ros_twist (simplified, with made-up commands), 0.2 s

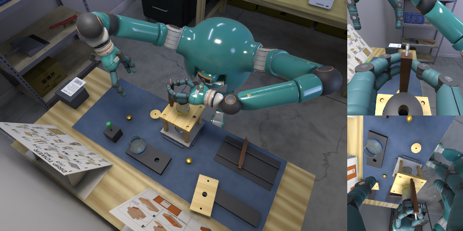R 490 -247 342, -6 25 -97, -97 -23 0, 100, tips 0 -59 145, 12 58 147, -12 58 147. L 431 -88 310, -14 -97 -17, -99 14 1, 12, tips 0 16 145, 12 -12 146, -12 -13 146. Base. Camera 913 129 943, -48 -22 -85, -37 93 -3

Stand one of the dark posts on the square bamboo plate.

right_twist: {linear: {x: 0.000, y: 0.000, z: 0.000}, angular: {x: 0.00, y: 0.00, z: 0.00}}
right_gripper: {position: 0.100}
right_thumb: {thumb_x: 0.000, thumb_y: 0.000, thumb_z: 0.000}
right_index: {index_x: 0.000, index_y: 0.000, index_z: 0.000}
right_middle: {middle_x: 0.000, middle_y: 0.000, middle_z: 0.000}
left_twist: {linear: {x: -0.001, y: 0.000, z: -0.005}, angular: {x: 0.00, y: 0.00, z: 0.00}}
left_gripper: {position: 0.000}
left_thumb: {thumb_x: 0.000, thumb_y: 0.000, thumb_z: 0.000}
left_index: {index_x: 0.000, index_y: 0.000, index_z: 0.000}
left_middle: {middle_x: 0.000, middle_y: 0.000, middle_z: 0.000}
cmd_vel: {linear: {x: 0.000, y: 0.000}, angular: {z: 0.00}}
